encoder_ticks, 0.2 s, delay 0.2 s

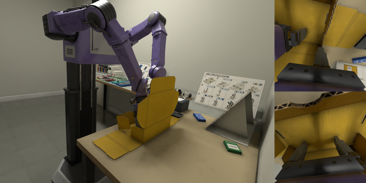R joints 102 -5 33 90 -92 -42 121, 500 -27 769, 35 -3 -94, 8 100 0, 90. L joints 119 -4 22 99 -90 -23 105, 531 87 830, 37 -3 -93, 7 100 0, 0. Torso joints 782. Base. Camera 829 -577 1106, -58 78 -25, 79 61 9
3208,1997,2429,3069,998,1567,3421,90,3396,2005,2296,3178,1019,1790,3242,0,782,0,0,2048

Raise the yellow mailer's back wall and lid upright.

3358,2083,2421,3256,893,1537,3537,60,3385,2000,2291,3168,1008,1795,3251,0,783,0,0,2048
